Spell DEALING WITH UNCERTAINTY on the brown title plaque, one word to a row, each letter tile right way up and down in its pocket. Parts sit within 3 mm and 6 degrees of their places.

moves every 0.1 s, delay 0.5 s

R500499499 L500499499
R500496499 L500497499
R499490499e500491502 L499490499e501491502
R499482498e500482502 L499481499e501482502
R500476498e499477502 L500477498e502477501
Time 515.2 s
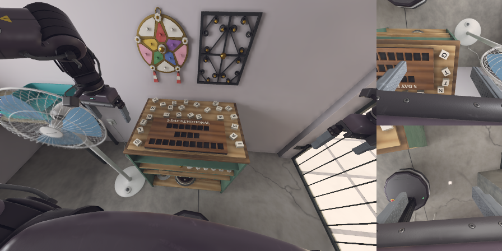C550 R618591301500600500599500485110e614504227 L429591333500600500401500515110e393507268

R500476498e499478502 L500477498e502478501
R500479499e500480503 L499479499e501479502
R499485499e502482504 L499485499e500482504
L500494499e500490503
hold
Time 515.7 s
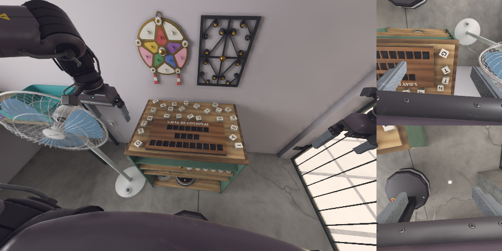C550 R618590301500600500599500485110e614505227 L429590333500600500401500515110e393508268

R500500499
hold
hold
B501500499
B505499492
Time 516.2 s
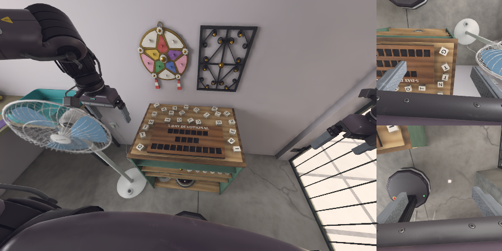C550 R618591301500600500599500485110e614504227 L429591333500600500401500515110e393507269

B513497479
B523495464
B531493452
B537492442
B542490435
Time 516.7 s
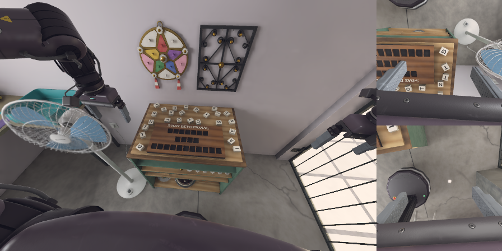C550 R618591301500600500599500485110e614504228 L429591333500600500401500515110e393507268

B545489430
B545489429
B544489430
B541490434
B537491440
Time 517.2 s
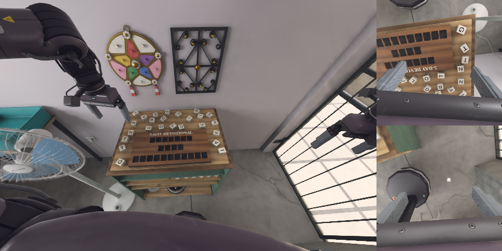C550 R618591302500600500599500485110e613504229 L429591334500600500401500515110e392507264

B532493449
B525495462
B516497475
B507498489
hold
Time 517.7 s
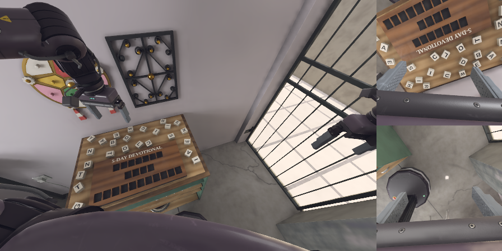C550 R618591301500600500599500485110e613504227 L429591333500600500401500515110e391507263

hold
hold
hold
hold
hold
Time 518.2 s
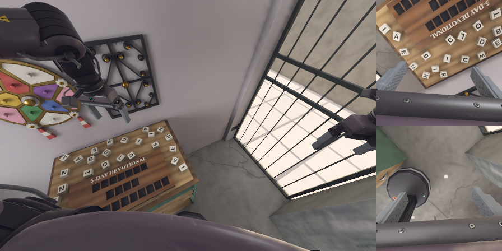C550 R618591300500600500599500485110e613504225 L429591332500600499401500515110e392507267

hold
hold
hold
hold
L499500500
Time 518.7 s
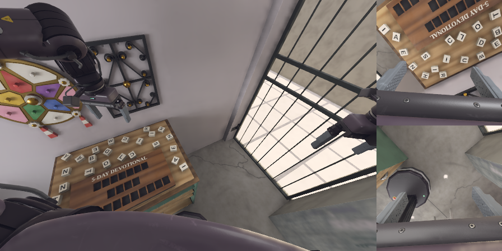C550 R618591301500600500599500485110e614504227 L429591333500600500401500515110e393507268

L495501500500499500500
L490502499501498500500
L484502498502497501500e496501494
L478503497502496501500e496500491
L474506497503495501500e494503490
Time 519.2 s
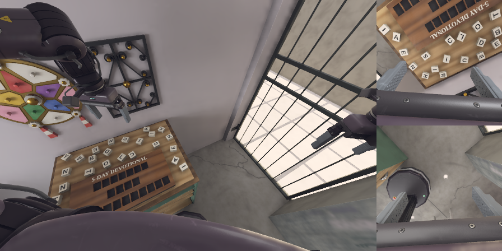C550 R618591301500600500599500485110e614504227 L429591333500600500401500515110e393507269

L470508497503494501500e492506488
L468511495502493501500e491507487
L466514492502493501500e489509486
L466517490502493501500e488510484
L467520487502493501500e488513484
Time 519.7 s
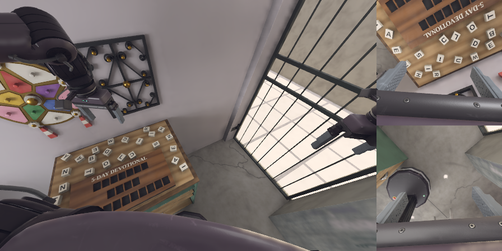C550 R618591301500600500599500485110e614504227 L421593333499600502400499510110e391508265

L469523485502494500500
L473527484501494500500
L478530483500495500500e489519489
L483532482499496500500e487524490
L488534482499497499500e489524492
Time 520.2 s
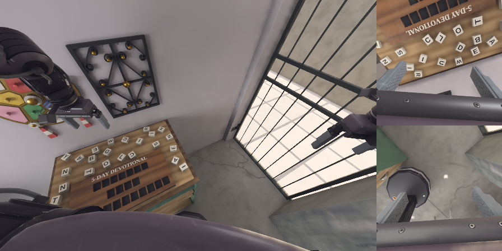C550 R618591301500600500599500485110e614504227 L403601330497600506400497497110e385513256

L492534482499498499500e491522493
L497533482499499499500e492523495
L502532484498500499500e492523498
L504531485498501500500e494522501
L506528487498502500500e495520501
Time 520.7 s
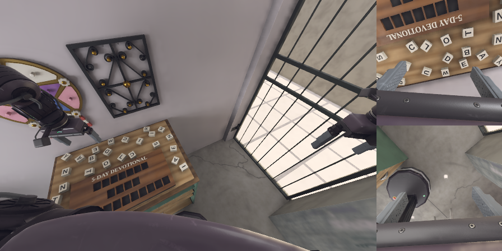C550 R618591301500600500599500485110e614504227 L391617321498600506401499487110e378523248

L508525488498502500500e496519503
L508522490499502500500e497516503
L508519491499503500500e498513504
L507515492499503500500e498512503
L506511494499502500500e498510502
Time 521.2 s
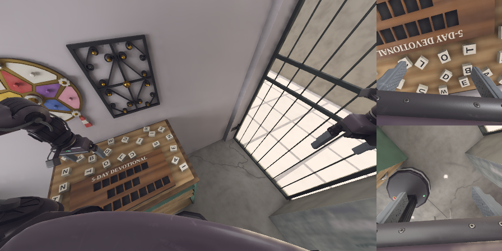C550 R618591301500600500599500485110e614504228 L390636313499600503401500487110e374535245

L505508496
L503505496499501500500
hold
hold
hold
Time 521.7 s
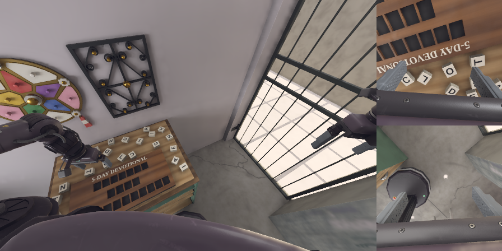C550 R618591301500600500599500485110e614504228 L395647308500600501400500492110e372543246

hold
hold
L500499498
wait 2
L500500501501499500460
L496506511502497501460
L491513523503495501460
L486517536504493501500
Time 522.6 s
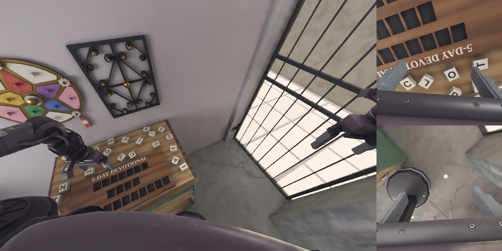C550 R618591301500600500599500485110e614504228 L396649307500600500400500493110e372544247

L482516546505492502460
L481515550505491502463
L481513551506490502500
L481512550506491502500
L481512550506491502500
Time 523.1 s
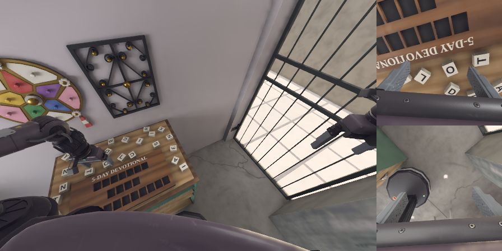C550 R618591302500600500599500485110e614504228 L393653315499600503401499487090e372547250

L482514547506491501500
L484515543506492501500
L487513534505494501500
L492510522504496501500
L496505510502497501500
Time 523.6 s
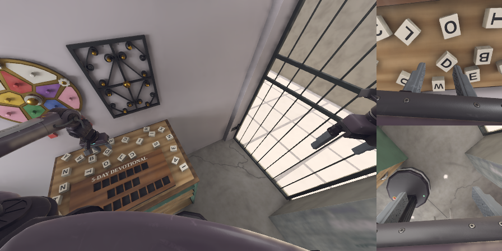C550 R618591301500600500599500485110e614504227 L382662342495599511405498470046e375561266

hold
hold
hold
L500508500501501500500
L499517502
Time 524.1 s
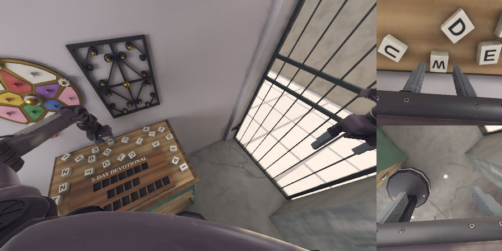C550 R618591301500600500599500485110e614504227 L375669360492598518409500459046e383571279

L499516502
L500510501500500500477
L500504500
L501500499
hold
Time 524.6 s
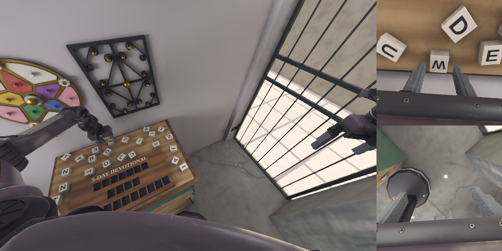C550 R618591301500600500599500485110e614504227 L375672361492598519409500459046e384573280

hold
hold
L500497499
L500487499
L502477496e492486494
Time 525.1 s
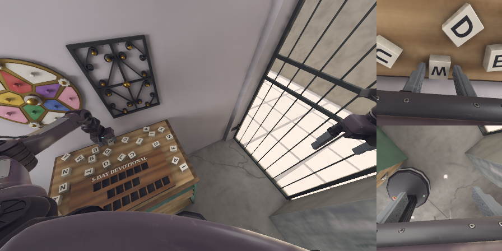C550 R618591301500600500599500485110e614504227 L374676362492598519409500459043e386576282

L508472481
L515473463500499500500
L519479451
L522486444
L524491442500499500500
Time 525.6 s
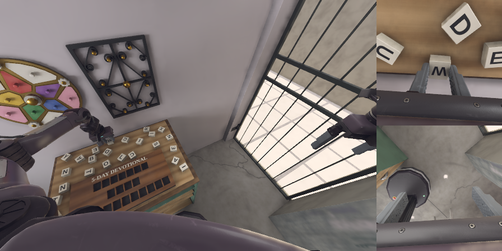C550 R618591301500600500599500485110e614504227 L374673362492598519409500459033e385574281

L525495442
L525499442
L524500441500499499500
L524502441
L524504442
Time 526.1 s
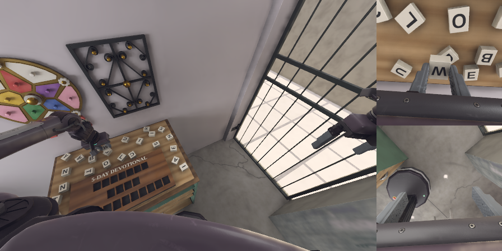C550 R618591301500600500599500485110e614504227 L384661340491598520409500458033e375560264

L523507444499499500500
L520509449
L516510461e500496494
L510509474e500502499
L505505487
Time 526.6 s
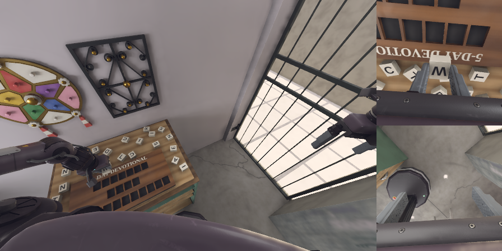C550 R618591301500600500599500485110e614504228 L397661308491598519410500456033e372544248

L501502494
hold
hold
hold
hold
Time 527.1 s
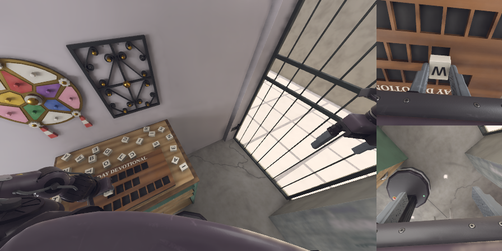C550 R618591302500600500599500485110e614504228 L406666287490598518411500455033e373538245

L500500500
hold
L500500500
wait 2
L501505499501500500500
L501510498
L500510498
L500508498
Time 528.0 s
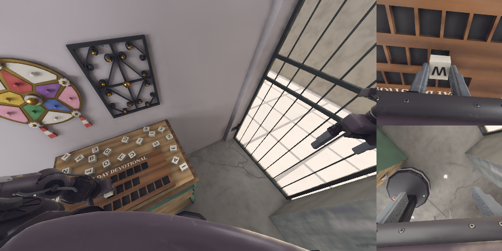C550 R618591302500600500599500485110e614504228 L406667286491598518411500455033e373539245

L500507499
L500506499
L500503499
hold
hold
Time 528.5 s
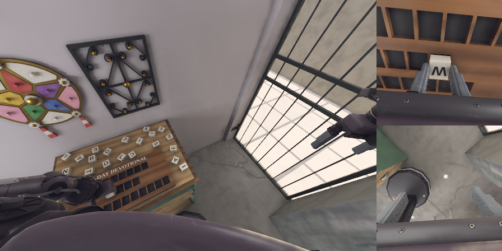C550 R618591302500600500599500485110e614504228 L406670286491598519411500455033e373541247

L500500499501499500519
hold
L500501499500500500500
hold
hold
hold
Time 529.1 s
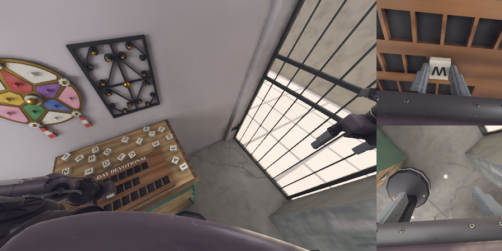C550 R618591302500600500599500485110e614504228 L406672286491598519411500455033e372543248

L500495499
L500487499
L492482506500498500500
L477481516500495499500
L463484525500492499500
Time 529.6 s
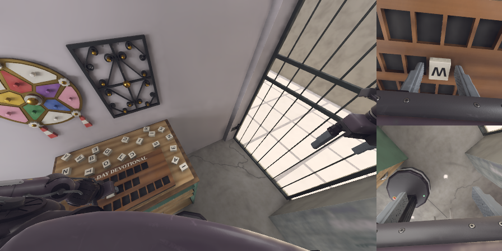C550 R618591302500600500599500485110e614504228 L406673286490598519411500455052e372543248

L455489531499491500500
L452494533499491500500
L452497534500491500500
L452499533500490500500
L452500533500490500500
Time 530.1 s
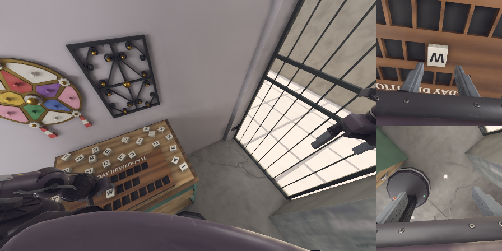C550 R618591302500600500599500485110e614504228 L401666290490598519412501452052e373538244

L452501533500491501500
L453503532500491501500
L454506532500491500500
L456508530500491501500
L463509525501492501500
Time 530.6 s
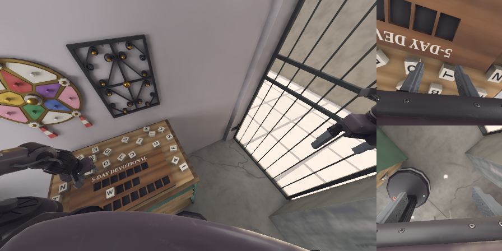C550 R618591302500600500599500485110e614504228 L375663308488598516423501437052e373540246

L473509518501494501500
L484506510
L494502503500499501500
hold
hold
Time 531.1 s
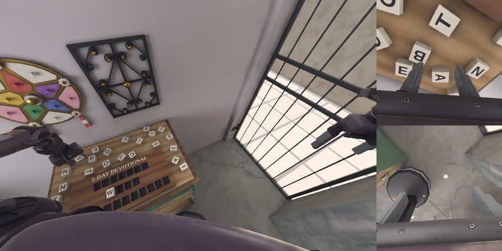C550 R618591301500600500599500485110e614504227 L349666326485598513435500424052e373554257

hold
hold
hold
L501498498
hold
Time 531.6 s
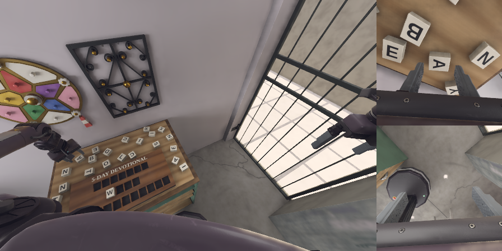C550 R618591301500600500599500485110e614504227 L341669331484598512439500420052e375561263

hold
L501499499
hold
L501500500
L499507501
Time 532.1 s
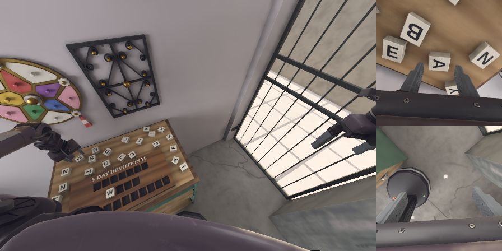C550 R618591301500600500599500485110e614504227 L341669331484598512439500420052e375561263

L498515501
L498515501
L499510501500500500477
L499504500
hold
hold
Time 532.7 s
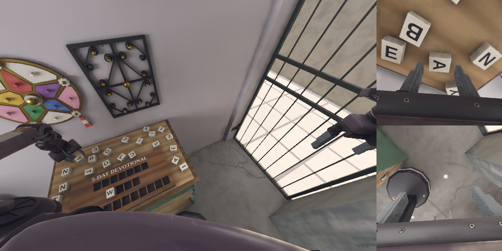C550 R618591301500600500599500485110e614504227 L341672332484598512439500420052e375562264

L501498498
hold
L501497499
L501487499
L503476498500503500500
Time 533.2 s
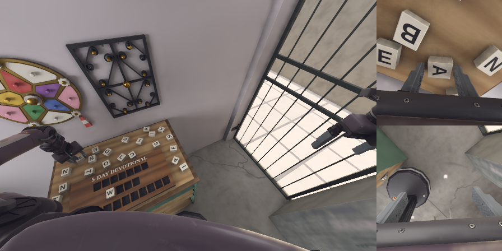C550 R618591301500600500599500485110e614504227 L340676332484598512439500420043e376566266

L518471491498518499500
L535472482495535498500
L547478476494545498500
L555486473495550498500
L558493472497551497500e498481481
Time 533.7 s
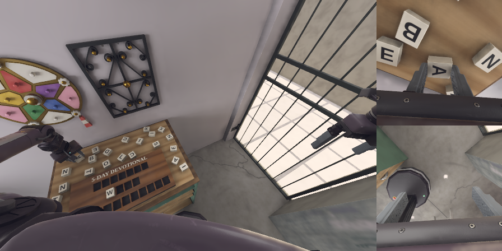C550 R618591301500600500599500485110e615504227 L341672332484598512439500421039e376564265

L559497472498551496500e499485483
L559500472500552496500e500487487
L557503471501551497500
L555506473503549497500
L551509475505545496500
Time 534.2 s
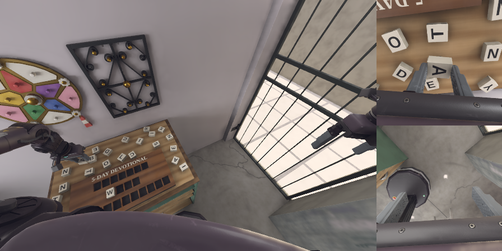C550 R618591301500600500599500485110e614504228 L363661322496599512401498483039e372550254

L538511481505535497500
L525510487504524498500
L513506493502513499500
hold
hold
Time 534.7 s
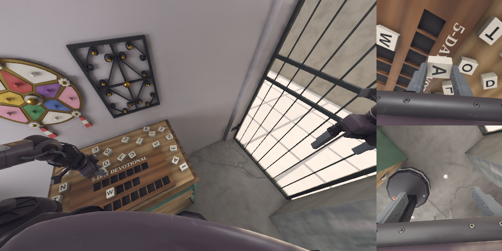C550 R618591302500600500599500485110e614504228 L394663307513599510430502571039e372543247

hold
hold
hold
hold
hold
L500505500
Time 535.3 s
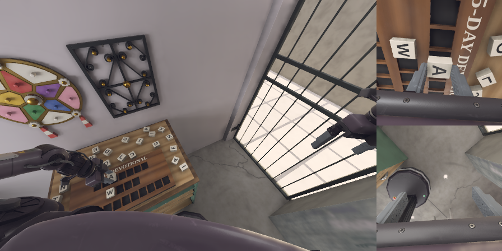C550 R618591301500600500599500485110e614504228 L403667303518598510455500589039e372543248

L500511499
L500511499
L500507499
L501506499
L500507499
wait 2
L500500499500500500500
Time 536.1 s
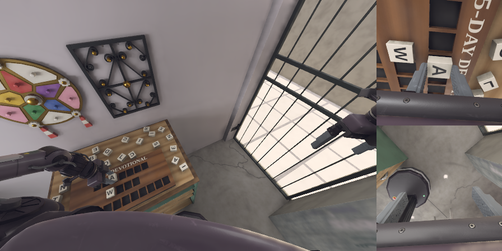C550 R618591302500600500599500485110e614504228 L403670303518598510455500589039e372545250

hold
L500500499500500500513
hold
hold
hold
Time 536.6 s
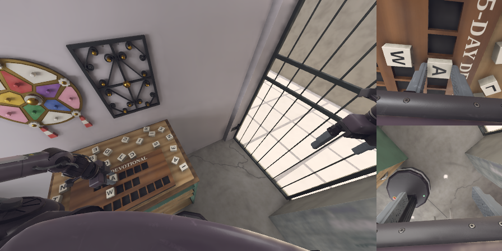C550 R618591302500600500599500485110e614504228 L403673303518598509455500589039e372547251

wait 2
L501498499
L501491499
L498484502500501500500
L490480514500509503500
L482480528501517506500
L475486539501522507500
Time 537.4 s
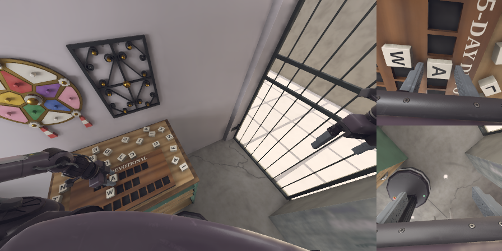C550 R618591301500600500599500485110e614504228 L403673303518598509455500589052e372547251

L470493545500524507500
L469499546500524507500
L470502546500524507500
L471507543499523507500
L474510538499522506500
